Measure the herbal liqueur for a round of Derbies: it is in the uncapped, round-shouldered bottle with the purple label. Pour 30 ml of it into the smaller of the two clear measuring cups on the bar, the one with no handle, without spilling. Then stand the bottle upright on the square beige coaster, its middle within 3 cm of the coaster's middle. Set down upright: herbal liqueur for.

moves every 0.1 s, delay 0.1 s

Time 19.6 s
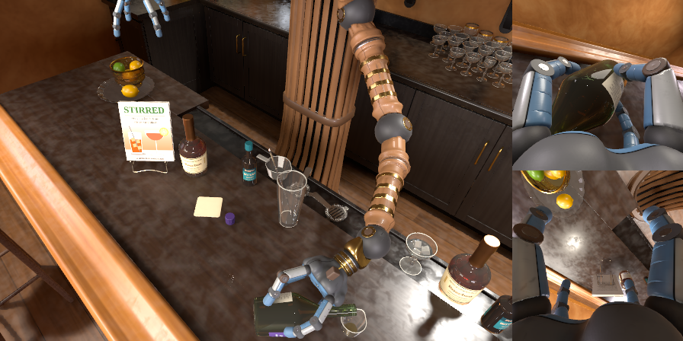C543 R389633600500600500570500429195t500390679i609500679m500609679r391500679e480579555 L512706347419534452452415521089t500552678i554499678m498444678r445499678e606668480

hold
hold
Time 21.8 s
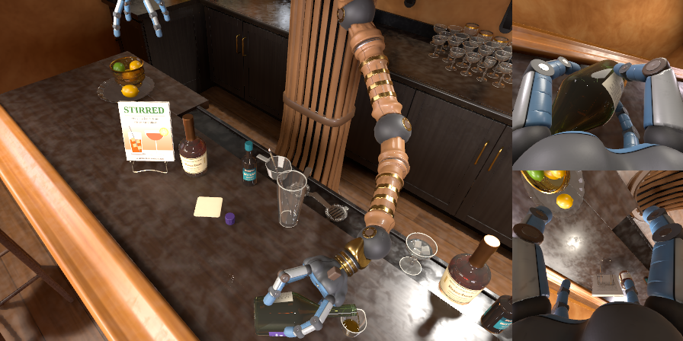C543 R389633600500600500570500429195t500390679i609500679m500609679r391500679e480579555 L512706347418533452453414521089t500552678i554499678m498444678r445499678e606669480

hold
hold
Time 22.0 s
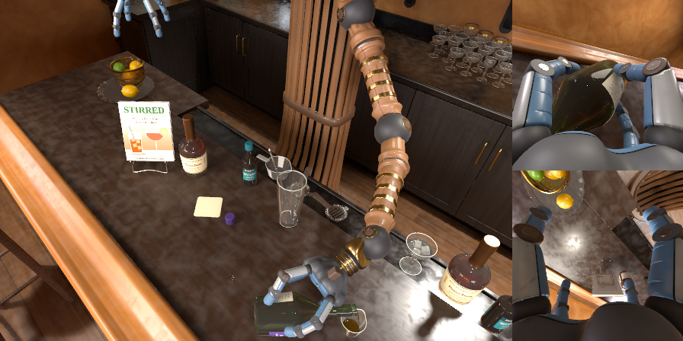C543 R389633600500600500570500429195t500390679i609500679m500609679r391500679e480579555 L513705347418532452454414521089t500552678i554499678m498444678r445499678e606669480

L500495503500500500500
hold
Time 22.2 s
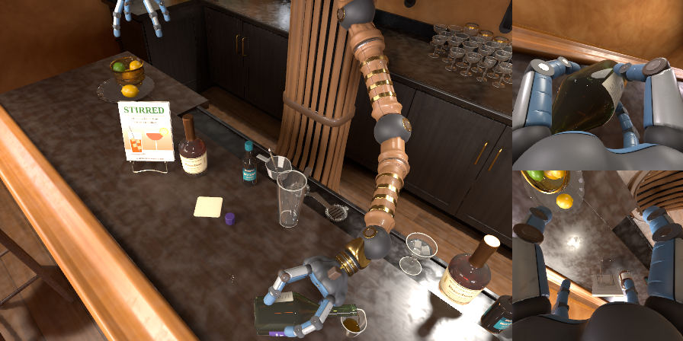C543 R389633600500600500570500429195t500390679i609500679m500609679r391500679e480579555 L513705347418532452454414521089t500552678i554499678m498444678r445499678e606669480

hold
hold
